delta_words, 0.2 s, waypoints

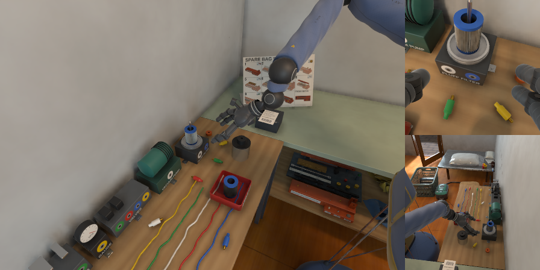R 45 569 708, -72 67 20, 27 -1 96, 108, tips 0 -66 176, 15 64 178, -15 64 178. Camera 725, -3 64 76, 100 5 0

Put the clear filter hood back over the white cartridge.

R right 49 down 15 near 1 tipnear 1 ccw 4 open 1t500500500i500500500m500500500
